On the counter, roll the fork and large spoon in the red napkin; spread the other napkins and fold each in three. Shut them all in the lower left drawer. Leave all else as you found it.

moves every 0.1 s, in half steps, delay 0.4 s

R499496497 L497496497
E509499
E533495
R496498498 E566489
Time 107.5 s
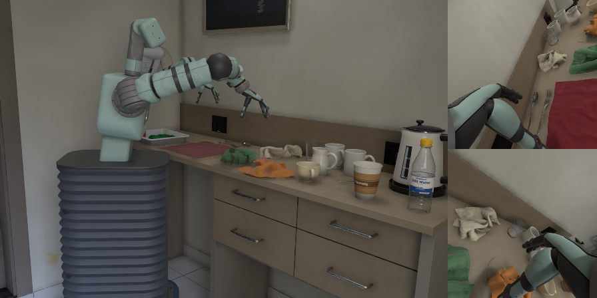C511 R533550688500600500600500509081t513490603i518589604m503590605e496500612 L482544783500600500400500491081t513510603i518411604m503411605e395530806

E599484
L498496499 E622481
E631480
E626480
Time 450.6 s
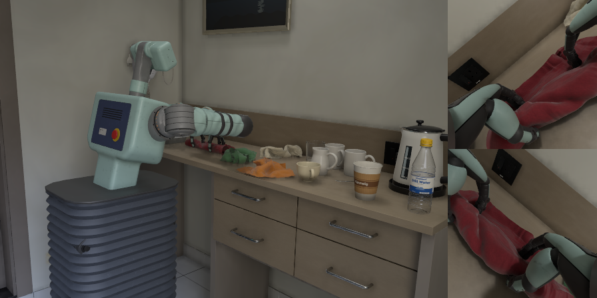C511 R492599751490599512573499569038t512515604i517562605m504568605e519557665 L470598778511599489427500432038t513486605i517437605m503434605e374555775

Rt500504500i500495500m500496501 Lt500495500i500506500m500504501
Rt500505500i500494500m499495500 Lt500495500i500506500m500504501
Ri500494500m499495500 Lt500495500i500506500m500504501
Rt500506500i500493500m500495500 Lt500495500i500506500m500505500
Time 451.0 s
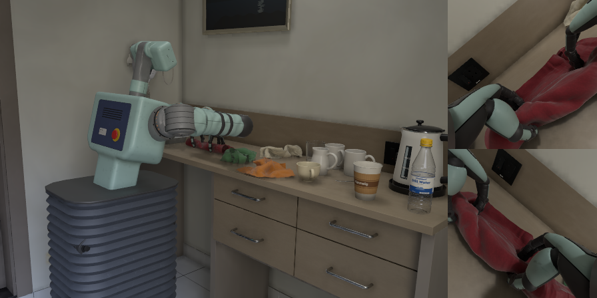C511 R492599751490599512573499569030t512518605i517557605m504564605e519557665 L470598778511599489427500432029t513483605i517443605m503439605e374555775

Rt500504499i500497499m500495500 Lt500494500i500506500m500505500
Rt500502499m500495500 Lt500494500i500507500m500505500
Rm500495500 Lt500493499i500508499m500505500
Rm500495500 Lt500492499i500509499m500505500
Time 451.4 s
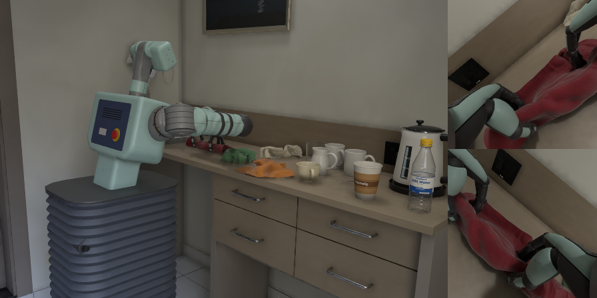C511 R492598751490599512573499569026t512518605i517555607m503559605e519557665 L470598777511599489427500432020t513479605i517449606m504444605e374555775

Rm500495500 Lt500497499i500509498m500505500
Rt500501500m500495500 Li500505499m500505500
Rm500495500 Li500502499m500506499
Rm500496500 Lm500506499
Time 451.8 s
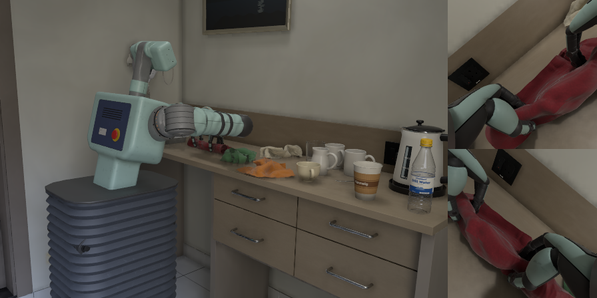C511 R492598751490599512573499569022t512519604i518554605m503553605e519557665 L470598777511599489427500432011t513475605i518454606m504450605e374555775

Rm500496500 Lm500506500
Rm500496500 Lm500505500
Rm500496500 Lm500506500
Rm500496500 Lt500494499i500504499m500502499
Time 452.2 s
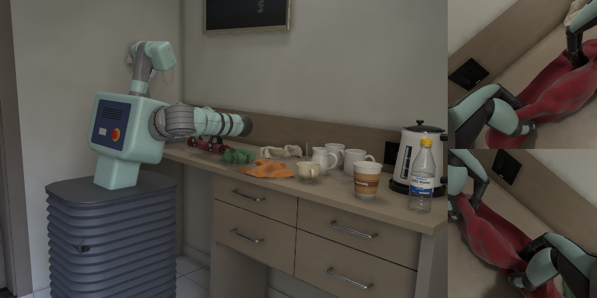C511 R492599751490599512573499569019t512519605i517553605m504548605e519557665 L470598778511599489427500432007t513476605i518457606m504455605e374555775

Rm500496500 Lt501490498i499507498m500502498
Rm500496500 Lt501489498m500502498
Rm500495500 Li499507497
Rt500504500m500497500
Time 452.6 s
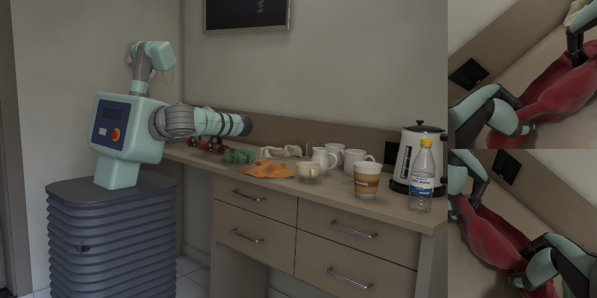C511 R492598751490599512573499569017t512519605i517553605m504545605e519557665 L470598777511599489427500432006t513477605i518458605m503458606e374555775

Rt501508499i500497499m500500499
Rt501513498i500494499m500499499
Rt501514497i500494498m500498498
Rt500509498i500497499m500498499
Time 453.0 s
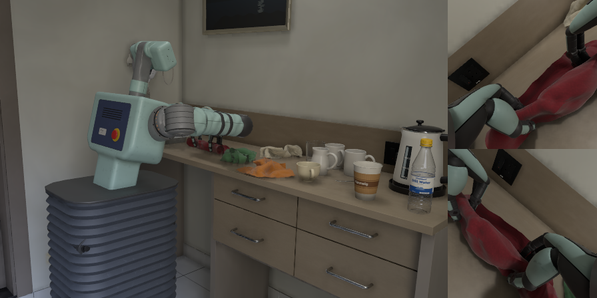C511 R492598751490599512573499569016t512518605i517553605m504541605e519557665 L470598777511599489427500432005t513476605i518459605m503458606e374555775

Rt500508498i500497499m500497499
Rt500508498i500497500 Lt501488497
Rt500509498i500497500m500497499 Lt501486497i499505498m500503499
Rm500497499 Lt501485496i499506497
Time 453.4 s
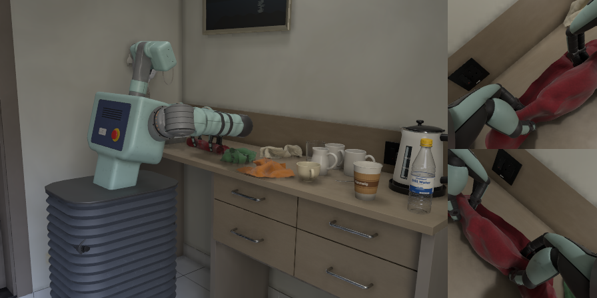C511 R492598751490599512573499569008t513524604i517549604m503542605e519557665 L470598777511599489427500432005t512477605i518460605m503459605e374555775

Ri500497499m501496499
Rt500509498
Ri500497499
Rm500495498
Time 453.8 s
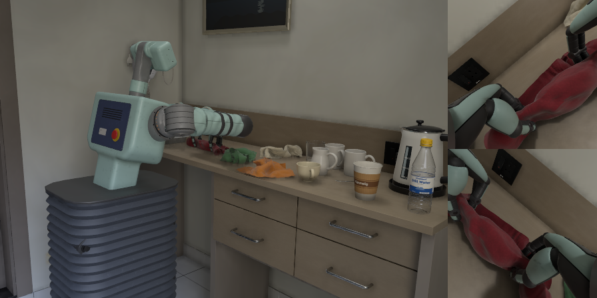C511 R492599751490599512573499569006t513526604i518547604m503541605e519557665 L470598777511599489427500432004t513477605i517461604m503460605e374555775

hold
Ri500497499
Rt500510497
hold
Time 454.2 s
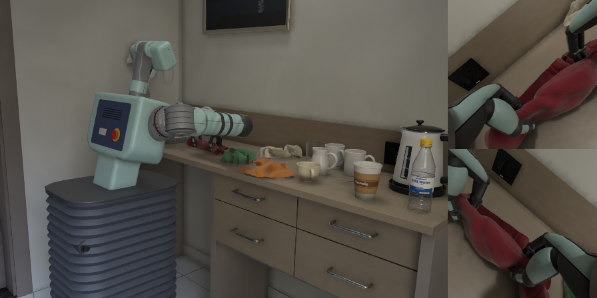C511 R492598751490599512573499569005t514526604i518546604m504541605e519557665 L470598777511599489427500432003t513476605i517460605m503459605e374555775

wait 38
R500494497497500503500t500511497i499496499m501494498 L499492498498500501500t501485496i499509496m501504498
R499484496495500504500t500513496i499495498 L497484497495500504500t501483495i499510496
R498474494495500507500t500513496m501493497 L495474494495500507500
R496466493494500508500t500513496i500495498m500492496 L493466492494500508500i500511495
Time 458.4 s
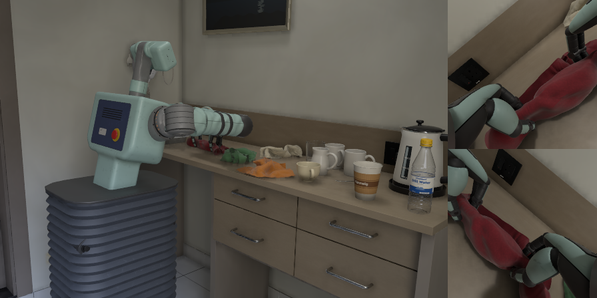C511 R492598751490599512573499569004t514526604i518546604m503541605e519557665 L470598777511599489427500432003t513476605i517460605m503459605e374555775

R495464491494500508500t500513496 L494464490494500508500
R495466491492502509500 L492466488492500509500t502483495
R494468490491502511500 L491468487489500509500
R491470487489500512500t501514496m501491496 L490470485489500512500m500505497
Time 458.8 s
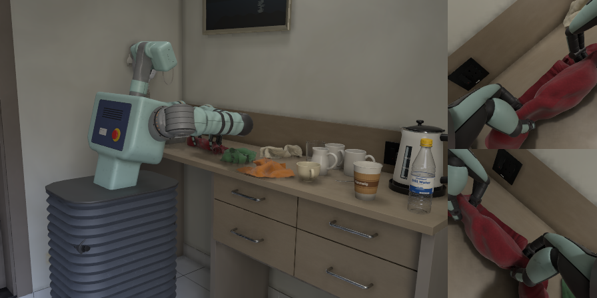C511 R491596751486599509573504569003t514527604i517544604m504542607e519555666 L470596777508599486427496432003t512474605i516460605m504459606e375553775

R488472484489500512500 L488470484488500513500
R488472484489500512500 L488472484489500512500
R491476487491500511500i500495498 L490476485491500511500
R494482490494500508500 L492482488494500508500
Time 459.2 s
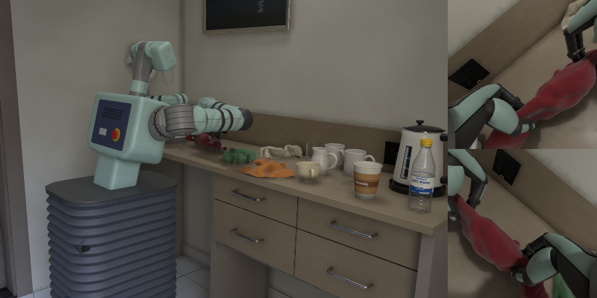C511 R490588749478598502572515568003t513527604i517544604m503542607e519549666 L468588775500598478428485432002t513474605i520460605m504459605e376547775

R498490494 L496490493495500504500
hold
R500496497 L500496497
hold
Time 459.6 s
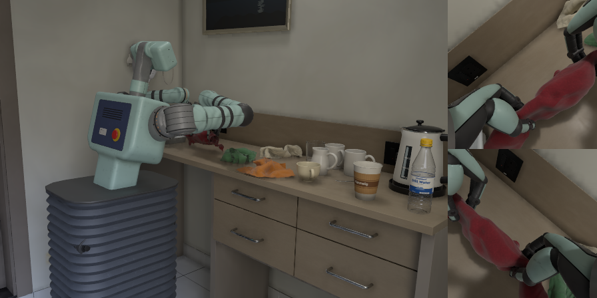C511 R487584746471596495571525566003t514527605i517544604m504542607e519546666 L465583772492596472429475434002t513475605i520460605m504459605e377544775

hold
hold
hold
hold
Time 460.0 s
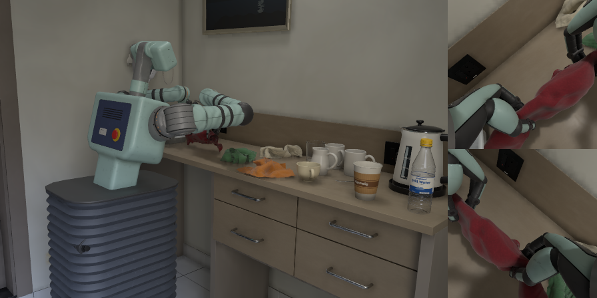C511 R487583745469595494570527566003t514527605i518543604m505542607e519545666 L465582771491595470430472434003t513475605i520460605m504459605e378543775

hold
hold
hold
hold
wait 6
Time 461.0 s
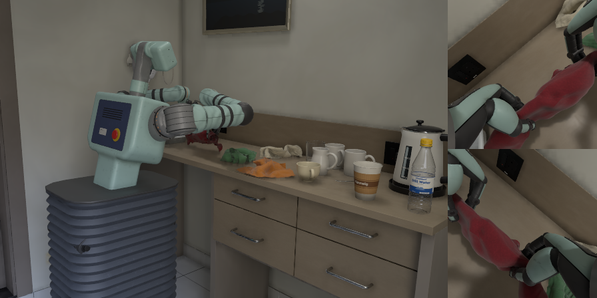C511 R487583745469595494570527566003t514527605i518543604m505542607e519545666 L465583771491595470430472434003t513475605i520460605m504459605e378543775

hold
hold
hold
hold
hold
hold
hold
hold
hold
hold
hold
hold
hold
hold
hold
hold
hold
hold
hold
hold
hold
hold
hold
Lm500505498
hold
hold
Lt501482494
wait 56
R499496496497500503500 L499496496497500503500
R499496496494500508500 L499496496495500507500
R496496495491500511500 L499496496491500511500
R496498493486500515500 L498496494486500515500
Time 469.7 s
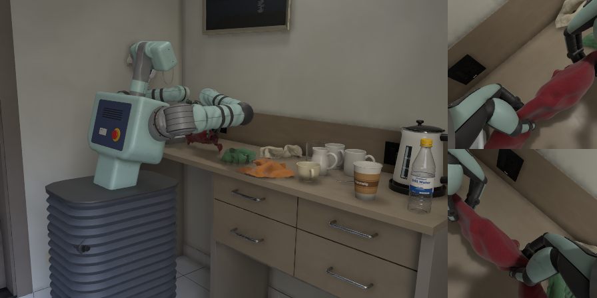C511 R487583745469595494570527566003t514527605i518543604m505542607e519545666 L465583771491595470430472434002t513475605i519460605m503460605e378543775

R496498493485500516500t501515495 L496496493485500516500
R498496494485500516500 L496496493485500516500
R496496495485500516500 L496496493486500517500
R495498494485500516500 L496498493486500517500
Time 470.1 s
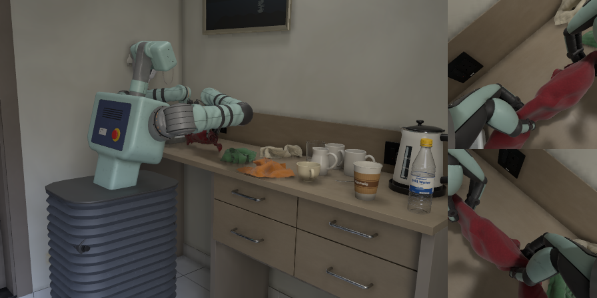C511 R486583745463592488568535564003t513527605i518543604m505541607e518545667 L464582771485592464432464436002t513474605i519460605m503459605e381542775

R496498493485500516500 L496498493485500516500
R498496494485500516500 L496496493485500516500
R496496493485500516500 L496496493485500516500
R496498493485500516500 L496496493485500516500
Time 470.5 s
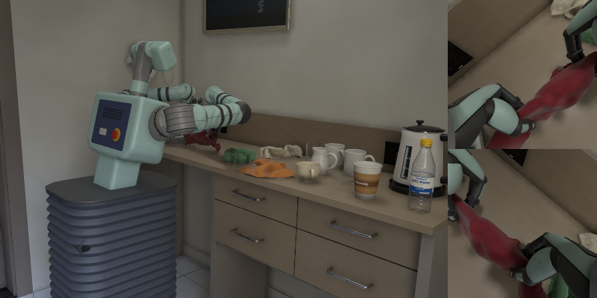C511 R486583744454586478563549560003t513527605i518543604m505542607e516544669 L463582770475586455437450441002t513474605i519460605m503459605e385541775

R496498493485500516500 L496498493486500517500
R495498494486500515500 L496498493487500516500
R496498495489500512500 L498498494489500512500
R498498494492502507500 L498496494492500507500
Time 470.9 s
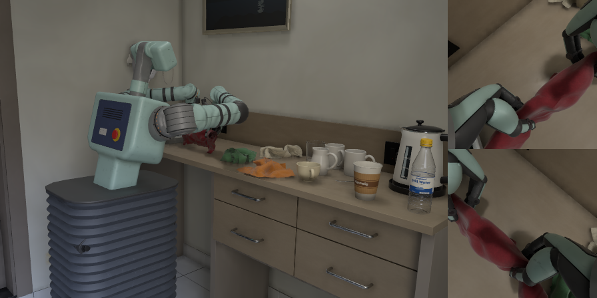C511 R484582743443576468556564553003t513527605i518543603m505542607e514544671 L462582768465576445444436448001t513474605i519460605m503459606e390540775

R498496494497502503500 L498496494497500503500
R499496496
R500496497500500500500
hold
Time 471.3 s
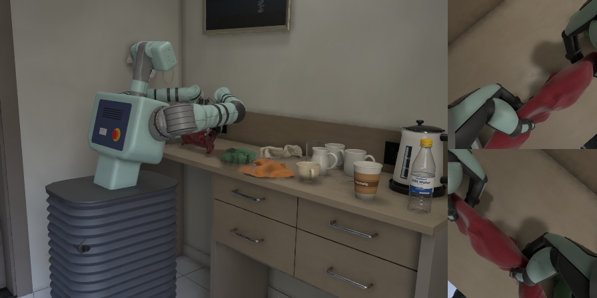C511 R483583742435565460548575545003t513527605i518543603m505542607e511544674 L461582767456564437453424455001t512474605i520460605m503459606e395539774

hold
hold
R496496493 L498496494
R492496491 L494494490
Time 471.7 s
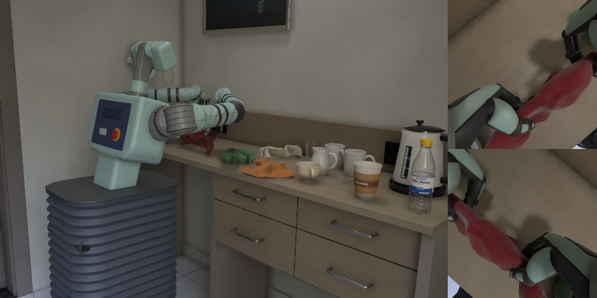C511 R483582742434564460547576544003t513527605i518543603m505542607e511544674 L461582767456564437453423456001t512474605i520460605m503459606e395539774

R487496485 L487494485t502486496i497508496
R482494479 L482494479t501490498i498506498m501503499
R475492474502500499500 L476492473
R470490468 L470490468
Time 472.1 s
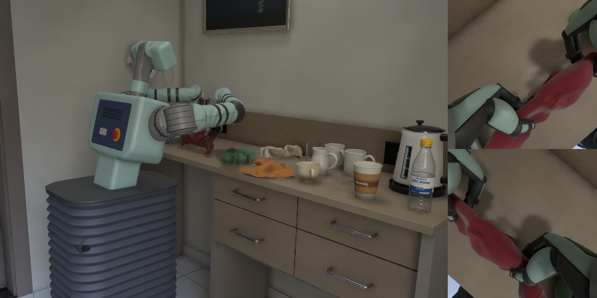C511 R483582741434564460547576544003t513527605i518543603m505542607e511544674 L461582767456564437453423456001t512474605i519460605m503459606e395539774

R466488464502500499500 L463490463i498507497m500504498
R462490462 L462490462
R460490460502500499500 L460490460
R460492460e512504487 L460492460
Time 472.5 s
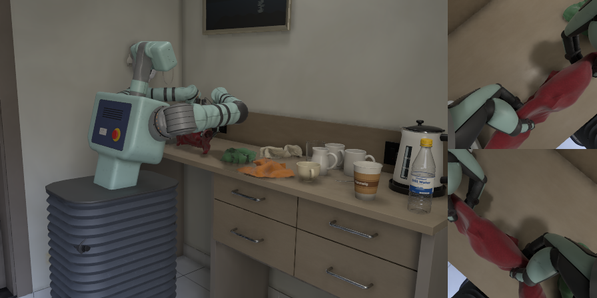C511 R477582736435565460548575545003t513527605i518543603m505542607e515544670 L455581761456564437453424456002t512473605i519460605m504459606e388537775

R460494460e509506492 L460494460
R462496459500500500500e508502493 L462496462500500500500
R460498460502500499500e505500493 L462496462
R460498460502500499500t501515495e503498495 L460496460502500499500
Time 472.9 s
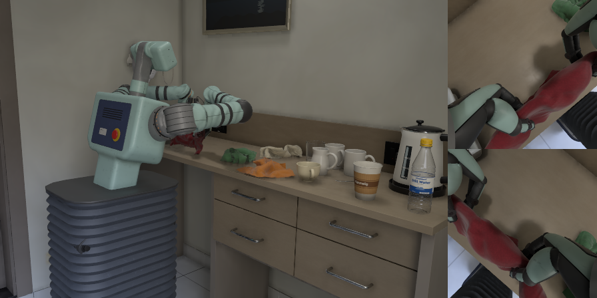C511 R470580729436566461549574546003t513527605i518543604m505542607e518543668 L447580754456564437453424456002t512474605i518460605m503459606e381536775

R462498459502500499500e503498497 L459498459502500499500
R460500460e502500499 L460500460502500499500
R462502462502500499500e498502501 L463502463
R463506463 L464506462
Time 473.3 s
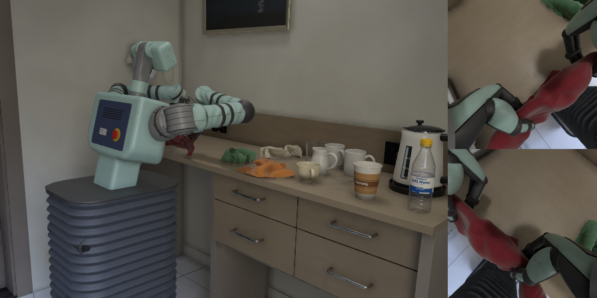C511 R461580721436567462550573547003t513527605i518543604m505542607e520543665 L439580746456565437452424455002t512474605i518460605m503459606e373534774

R466518466502500499500 L467516465502500499500
R471526470 L469526471
R478532477500500497500 L479534479502500499500
R490536488502500496500 L490536488503500497500
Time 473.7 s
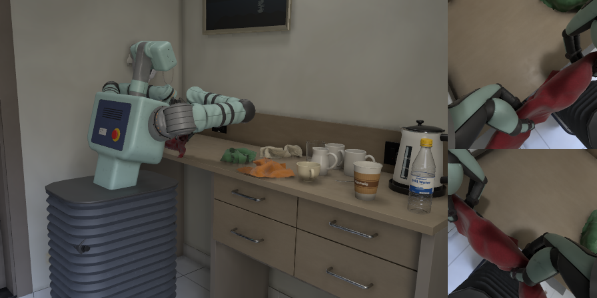C511 R451582711437568463550572548003t513527605i518543604m505542607e521542665 L429581737457566438452425454002t511474605i518460605m503459606e363532772

R504538502505500496500 L503536500505500496500
R515536511505500496500e502538496 L515534511505500496500
R527522522505500496500 L527522522505500496500
R535510528505500496500 L535510528506500495500
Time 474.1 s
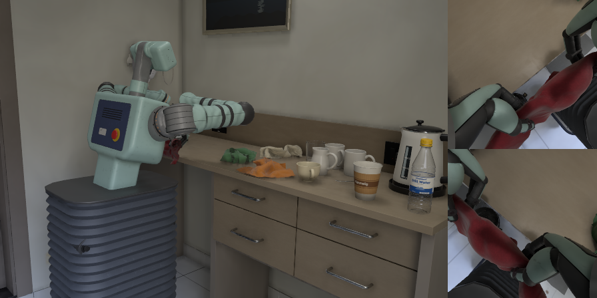C511 R446589707439570464552570548003t513527605i518543604m505542607e520546665 L424589732458568439450427453001t512474605i518460605m503459606e360534771

R537502531505500496500 L537502531505500493500
R537498534505500493500 L537498534505500493500
R539496535508500491500 L537496534508500493500t502489497
R537498534511500491500e500508500 L537498534511500491500t502488497i499507497m500504498
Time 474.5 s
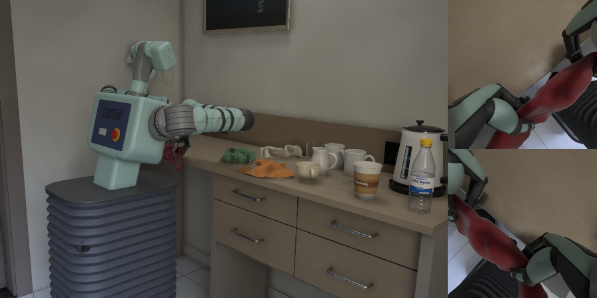C511 R452595712441573466554567551003t513527605i518543604m505542607e520551664 L430595737460571442448430451001t512474605i518460605m503459606e363538773

R539498533512502490500e500510500 L539498533511500488500t502487496i499508496
R539498533511502488500e498506501 L539498533511500488500t502486496i499509496m500505497
R535498531511500488500 L535496531511500488500t502485495i499510496
R531498526509500489500 L531498526511500488500t502484495m501506497
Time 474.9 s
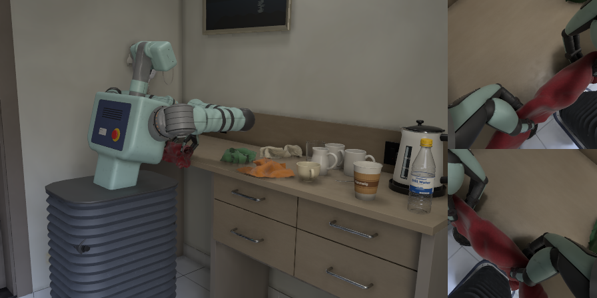C511 R459596719445577469557562554003t513527605i518543604m505542607e521551664 L437595745464575445445435448001t512474605i518460605m503459606e367539774

R525498520509500492500 L525498520511500491500t502483494i497511495
R519498516508500493500 L519498516508500493500i496509496
R513498509506500495500 L513496509
R507496505 L507496505503500497500
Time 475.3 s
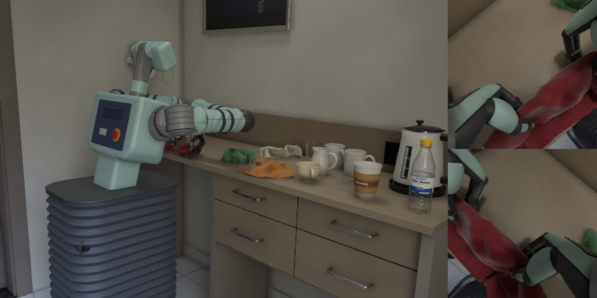C511 R469596728452584476562552558003t513527605i518543604m505542607e520552665 L446596753471583451439445443001t512474605i521461605m502459606e371542775

R504496502502502499500
hold
hold
R503496500503500497500 L506496500502498499500
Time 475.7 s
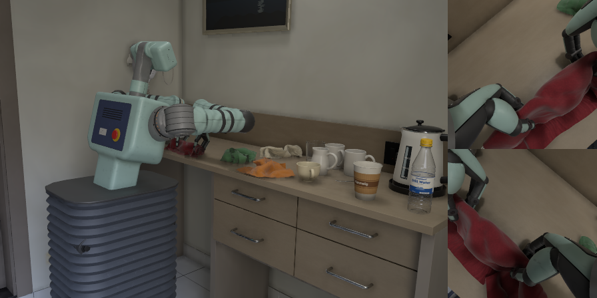C511 R472597731455587479564548560003t513527605i518543604m505542607e520552665 L450596756474585455437449441001t512474605i521462604m503459606e372542775

R510496505505500496500 L511496506503498495500
R520498514506500495500 L520498514506500492500
R528498523509500489500 L527498522511500491500
R537498531512500487500 L536496530512500487500
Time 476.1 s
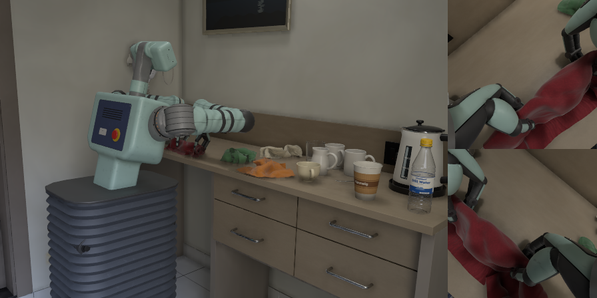C511 R473597732456587480565547561003t513527605i518543604m505542607e520552665 L450596757475586455437450440001t512474605i521462604m503459606e372543775

R544496536515500487500 L543496534514500485500
R546496537517502486500e496520501 L546496537515500484500
R546498537517502483500 L546496537517500483500
R543498537517500483500 L544498536517500483500
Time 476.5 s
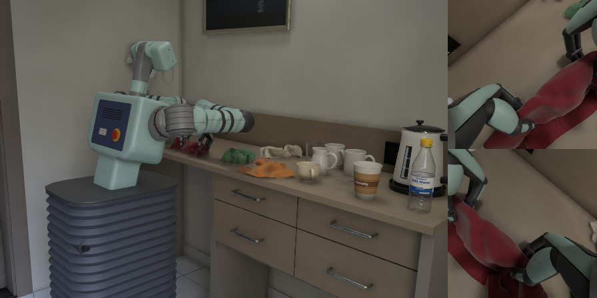C511 R478597736461591485567540563003t513527605i518543604m505542607e520552665 L455596761480589460434457438001t512474605i521462604m503459606e374544775

R541498536518500484500 L541496536517500483500
R543498534518500484500 L543496534517500483500
R543500534518502484500 L543498534517500483500
R543500534518502484500 L543498534517500483500
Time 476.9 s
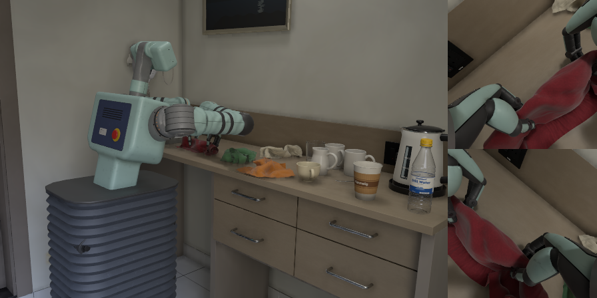C511 R489597747473596497571522567003t513527605i518543604m505542607e519555665 L467597772492596471430475433001t512474605i521462604m503459606e379548775

R543498534517500483500 L543496534516500481500
R541498536517500483500 L542498533517500483500
R541500536518500484500 L540498534517500483500
R543500534518500484500 L543496534517500483500
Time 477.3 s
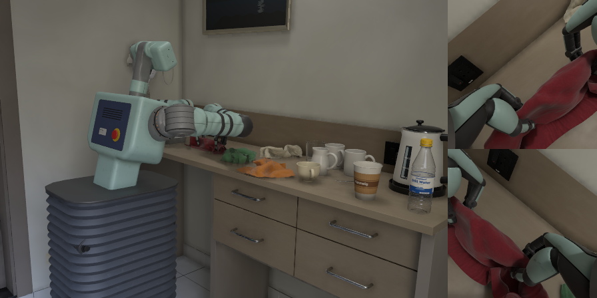C511 R499597755484598510573505568003t513527605i518543604m505542607e519558665 L477597780504598483428491431001t512474605i521462604m503459606e383552775

R543498534518500484500 L543498534517500483500
R542498533517500486500 L543498534517500483500
R540500534518500484500 L540498534517500483500
R539500533518500484500 L539500533517500483500
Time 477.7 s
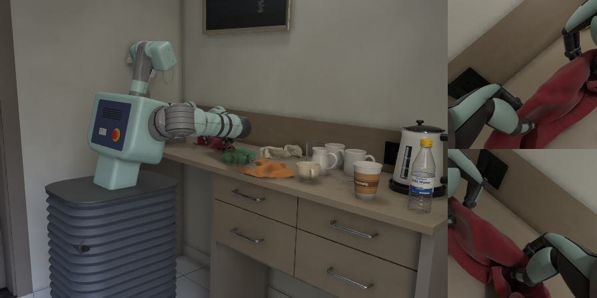C511 R509597764496597522572488568003t513527605i518543604m505542607e517559667 L486596789517598495428509432001t512474605i521462604m503459606e387556775

R539498530518500484500 L539500530516500481500
R538498528517500483500e486500515 L538498528517500483500t502485496i496507497
R535498528515500484500 L535500528517500483500t501488497i496505498m501505498
R531498526515500487500 L529500525514500485500t501487497
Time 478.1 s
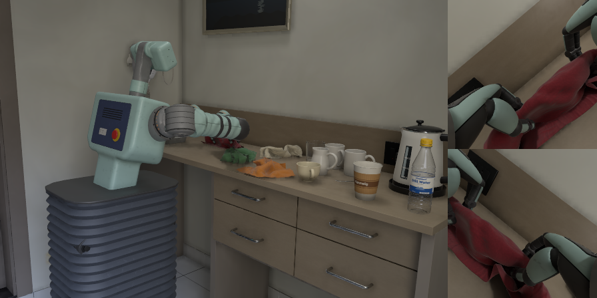C511 R518597772506594532570473566003t513527604i518543604m505542607e516560668 L495596796527596505429523433001t512474605i521462604m503459606e391560774

R525498520514500488500 L524498519512500487500t501486496i497507497m501505497
R518498511509500492500 L519498513508500491500t502489497i499506497m500504497
R510496505506500495500 L511498506506500495500t502488496i499507497m500505497
R504496502 L504498502t502487497
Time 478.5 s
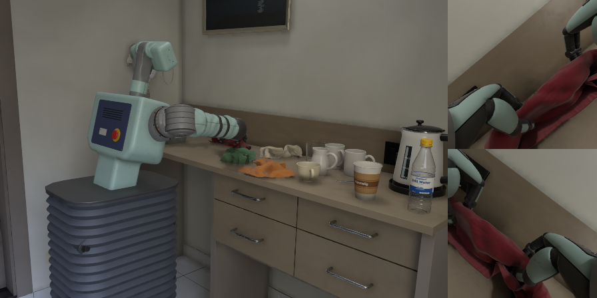C511 R527597780517588544565456562003t513527604i518543604m505542608e512561671 L504596804540590516434541437001t512474605i518461605m503459606e397566772

Lt502485496i499507497
Lt502484495i499508496m501506497
Lt502483495i499509496
Ri499496499m499491495 Li498508496
